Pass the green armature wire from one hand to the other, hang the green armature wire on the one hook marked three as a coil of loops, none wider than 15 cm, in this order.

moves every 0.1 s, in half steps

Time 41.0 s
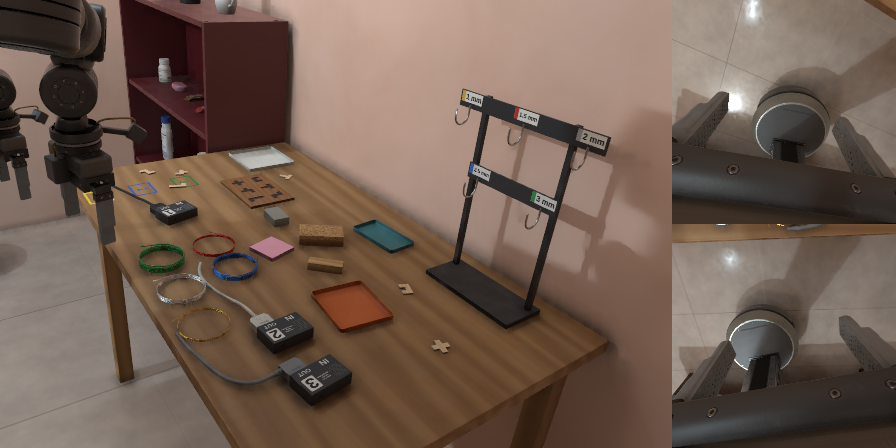C527 R410608449500600500572500431110e427517396 L335634533500600500572500431110e272595489

hold
B504500498
B513500494
B527500489
B540499484
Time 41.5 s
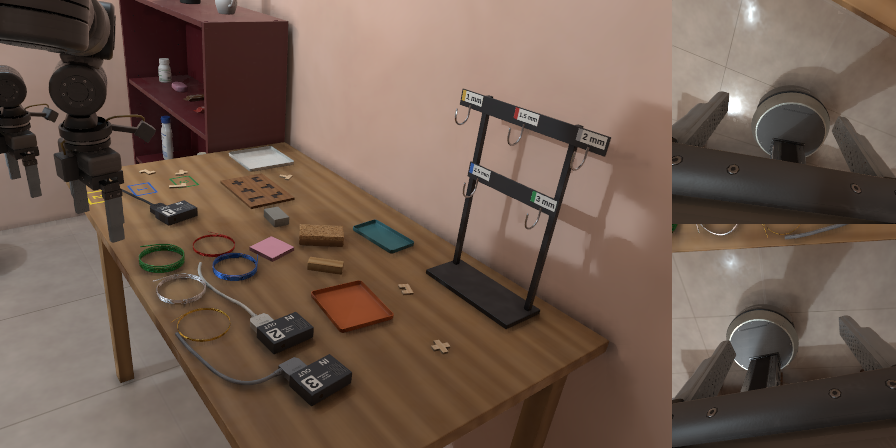C527 R416607451500600501570500429110e430517397 L342633537501600500570500429110e277595493

B550499479
R509506505 B557499476
B563499474
L500498497 B565498472
B562498473
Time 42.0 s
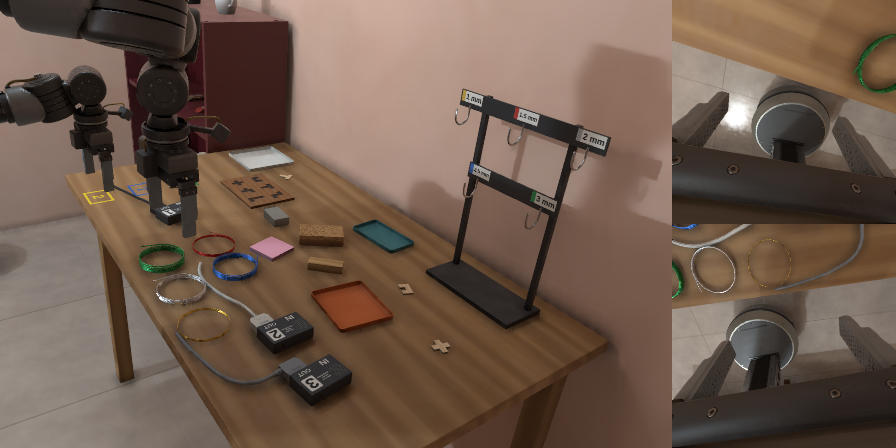C527 R443608460500600500563500423110e450517404 L377634552500600500563500423110e307595514

B558499477
B550499481
B538499484
L493496499 B526500488
B513500496
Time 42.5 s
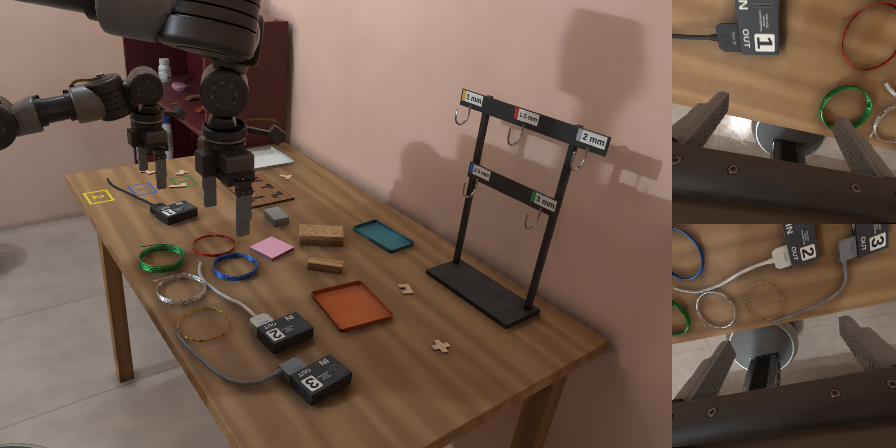C527 R461608465499600500559500419110e467517408 L401635561499600500559500419110e331595528

hold
hold
hold
hold
R503502503
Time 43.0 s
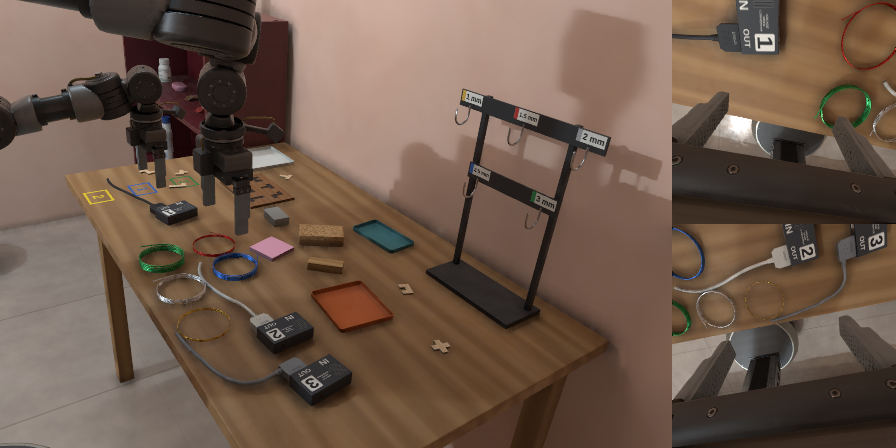C527 R460608464500600500559500419110e467517409 L400634560500600500559500419110e331595528

hold
hold
hold
R499498499500500500460 L503504494500508500460
R500500500500500500460 L508510488500518500460
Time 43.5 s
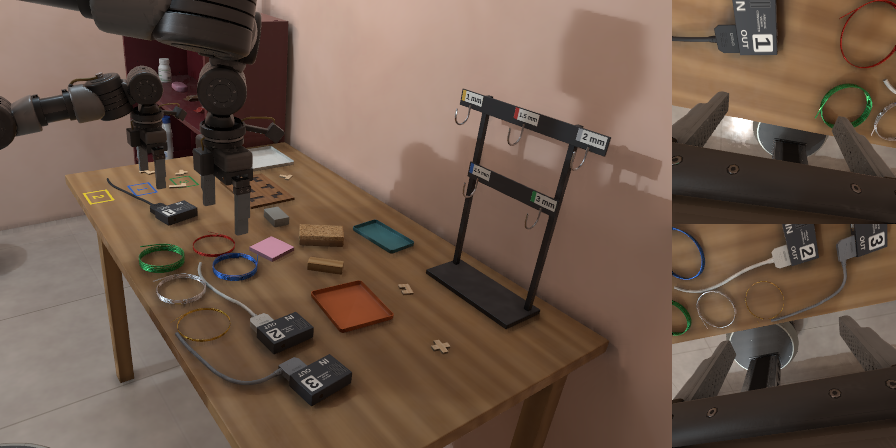C527 R460608464500600500559500419106e467517409 L401635560500600500556500417106e332595528

R501500501500500500460 L501500501500500500460
R500500500500500500460 L497496506500490500460
R499500499500500500460 L496496504500494500460
R499500499500500500462 L499500499500500500462
R500500500
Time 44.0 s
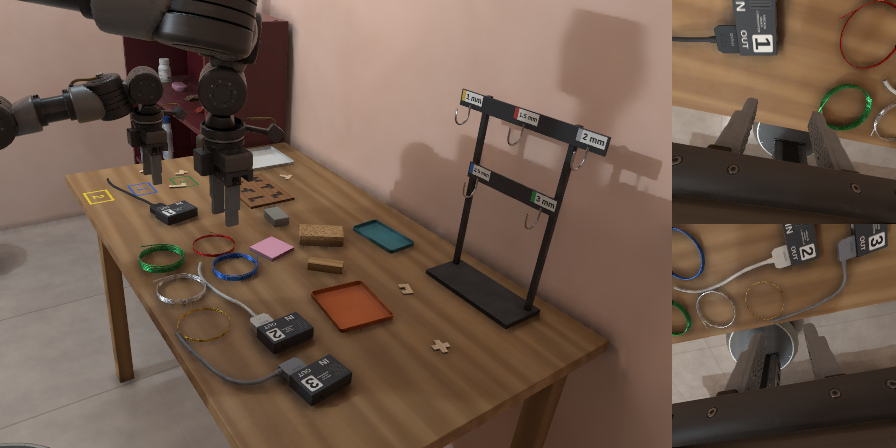C527 R460608464500600500559500419034e467518409 L401634560500600500557500418047e332595528

L500500500
hold
hold
L497506497500492500500
L497514492500484500500
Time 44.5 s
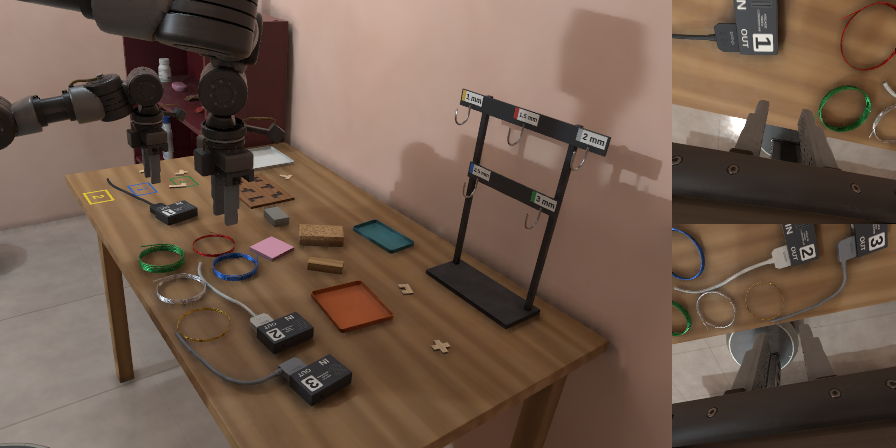C527 R460608464500600500559500419032e467518409 L400635560500600500560500420032e331595528

L495520487500474500500
L497524486500468500500
L495526485500466500500
L496526483500464500500
L498524482500464500500
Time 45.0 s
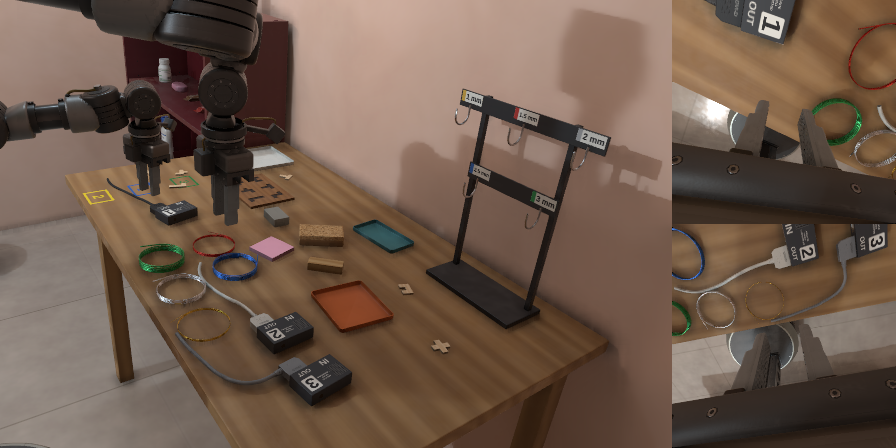C527 R460608464500600500559500419032e467518409 L399642556500600500581500442032e328596527

L496522478500464500500
L497520465500464500500
L499518453500464500500
L500514441500466500500
L501510433501466499500
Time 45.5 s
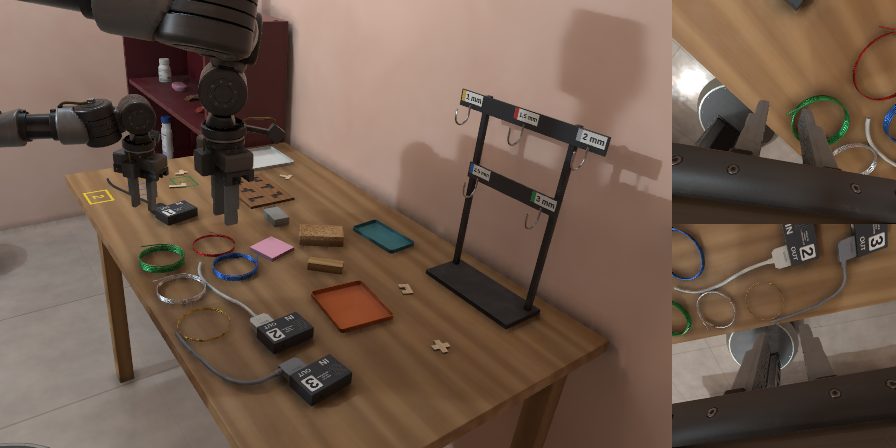C527 R460608464500600500559500419032e467518409 L399647544499600500596501471032e325598524

L504506430500464497500
L503506435499466499500
L502506442499472501500
L502506453500476500500
L501502469500482500500
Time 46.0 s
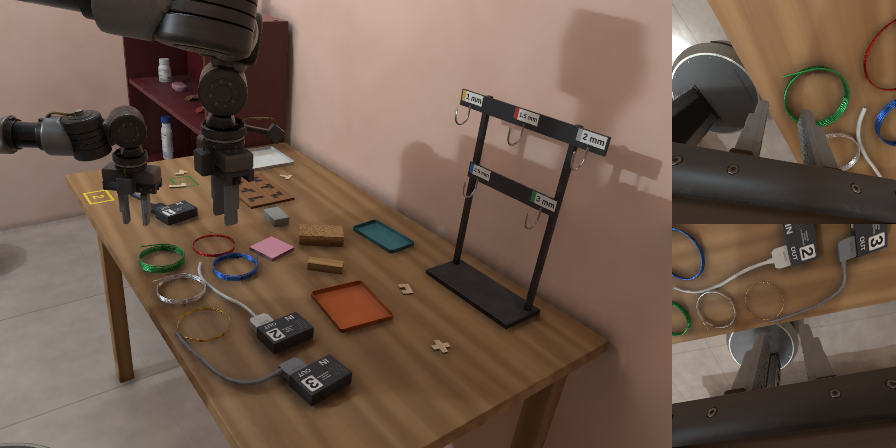C527 R460608464500600500559500419032e467518409 L400648529500600500600500498032e324599520

L501502479500488500500
L501500487
hold
hold
hold
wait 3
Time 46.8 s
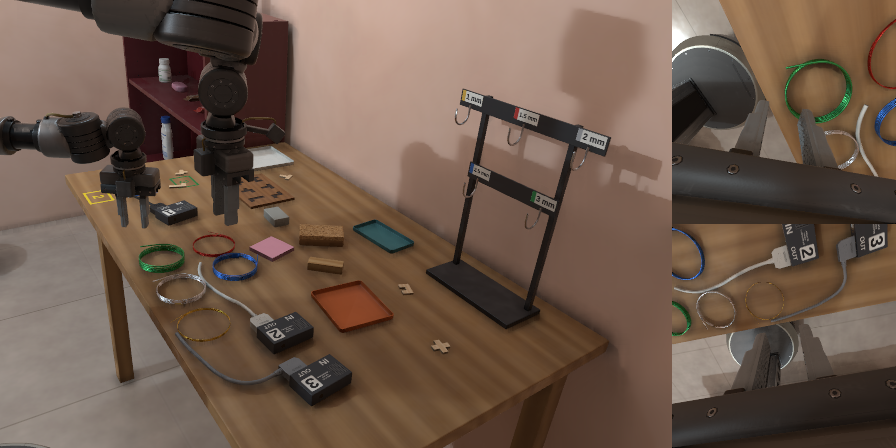C527 R460608464500600500559500419032e467518409 L400648527500600500600500501032e324599520

L501520501
L503540503
L503562503499498499500
L503572503e502500480
L500568500
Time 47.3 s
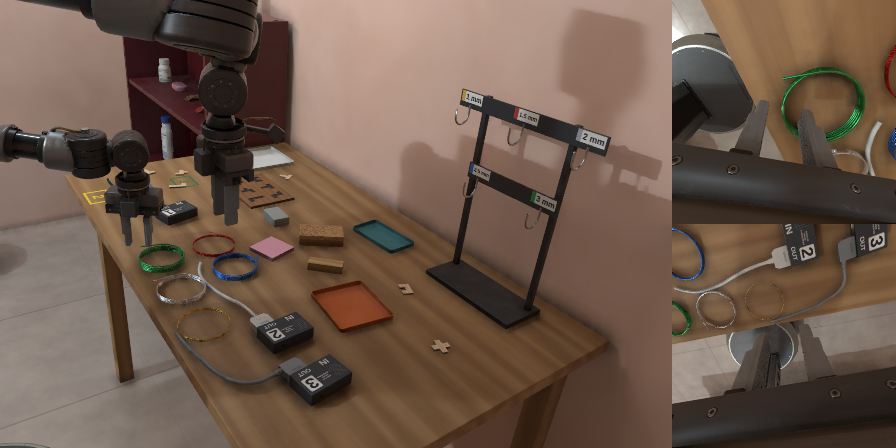C527 R461608464500600500559500419032e467518409 L401662527500600500600500502032e325599516

L499556501
L499540501
L500528500
L500514500
L500504500
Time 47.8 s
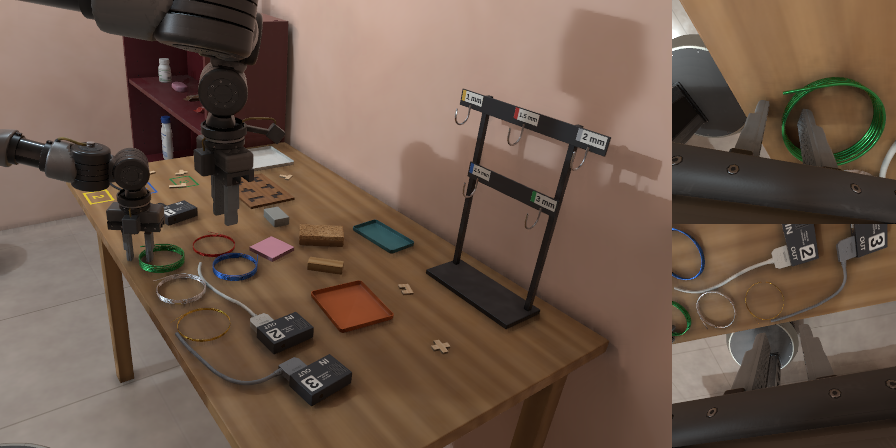C527 R460608464500600500559500419032e467518409 L401670527500600500600500502032e326598514

hold
hold
L500500500500500500468
hold
L500500500
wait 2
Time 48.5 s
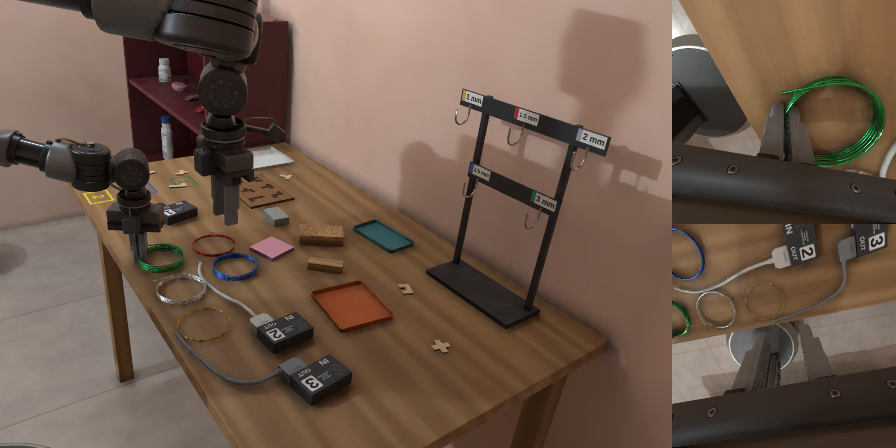C527 R460608464500600500559500419032e467518409 L401670527500600500600500502003e326598514

hold
hold
Le496502513
Le495502523
Le497500524
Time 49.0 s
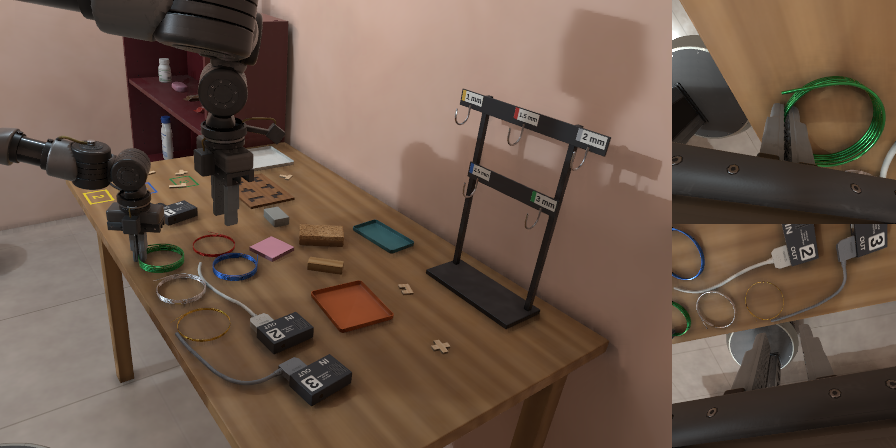C527 R460608464500600500559500419032e467518409 L401670527500600500600500502003e325598517

Le501498523
Le504498522
Le507496522
Le511496524
L501498501e510494525
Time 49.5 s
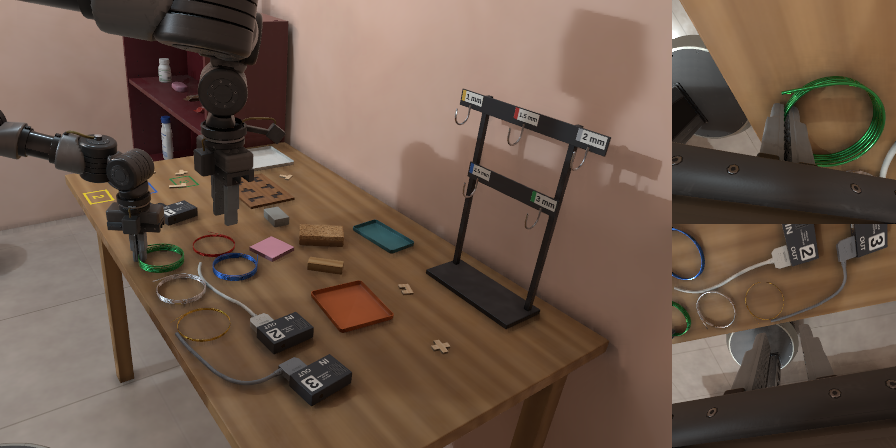C527 R460608464500600500559500419032e467518409 L401670527500600500600500502003e326598523

R496498507507496498500 L503478508503500494500e495500517
R494498519514490497500 L505454515509500487500
R490498526522484496500 L508436518517500478500
R487496532528480496500 L513428515520500472500
R486496536531478496500 L516434509523500469500
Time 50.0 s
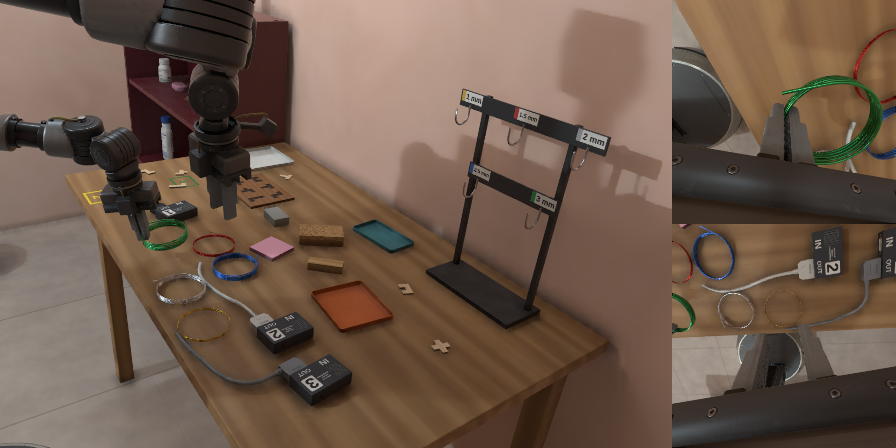C527 R458607471502598518569512428032e467519403 L403656531518598513598482501003e319599529

R486496539534476496500 L517450502524500468500
R487496537534478496500 L518460498523502466500
R486496539534478496500 L517460496520502467500
R485496537532476494500 L512464492503506473500
R485494537532476494500 L511470488485512478500e466496523
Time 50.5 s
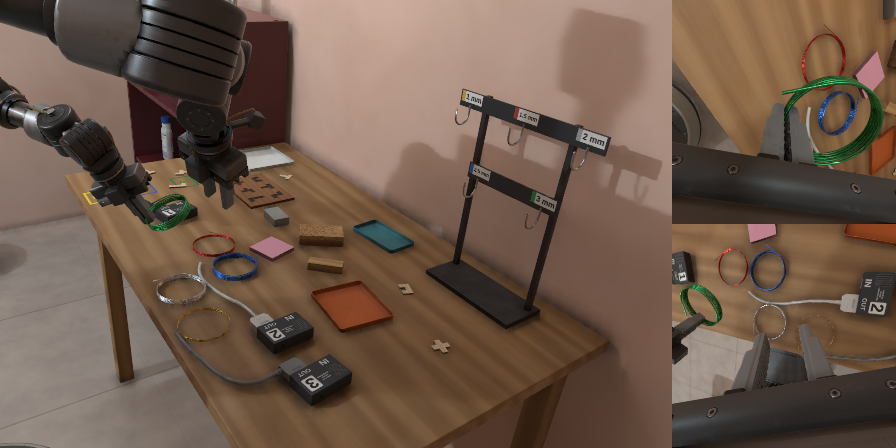C527 R455606481499589545583526450032e465525392 L407646530543587523590457495003e316592553

R484494535534478496500 L509472484474516478500e449516488
R482492535534478496500 L509470484471518479500e450516481
R483492536534476496500 L511470485471520479500e460514482
R485494537534476496500 L511468485471518481500e474504495
R484496535531478496500 L509470487471518481500
